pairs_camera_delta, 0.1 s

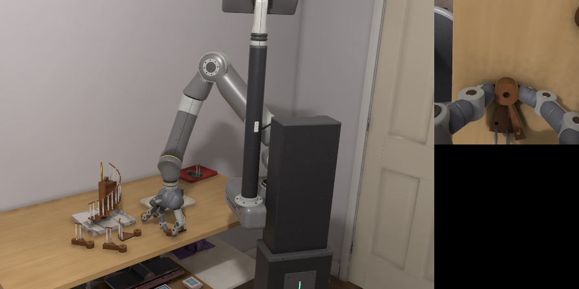R -186 331 1833, -4 96 28, -74 -22 64, 25, tips 0 -26 176, 30 122 159, 0 23 178, -30 122 159. Base. Camera 873, 4 -96 -29

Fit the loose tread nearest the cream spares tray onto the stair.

grip=-17 thumb thumb_x=+0 thumb_y=+11 thumb_z=-4 index index_x=+0 index_y=-1 index_z=+1 middle middle_x=+0 middle_y=-19 middle_z=-7 ring ring_x=+0 ring_y=-1 ring_z=+1 | base forward=+0 left=+0 turn_left=+0.0
